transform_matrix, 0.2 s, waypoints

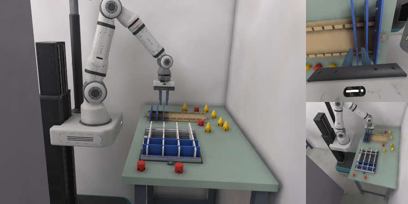R 404 116 77, 0 0 -100, -100 -2 0, 22. Camera 423 -1237 458, -6 96 -27, 100 6 2
matrix: 0.016 -1.000 0.004 0.404 -1.000 -0.016 0.004 0.116 -0.004 -0.004 -1.000 0.077; gripper: 0.022

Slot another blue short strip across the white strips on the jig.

matrix: 0.019 -1.000 0.011 0.406 -1.000 -0.019 0.002 0.109 -0.002 -0.011 -1.000 0.058
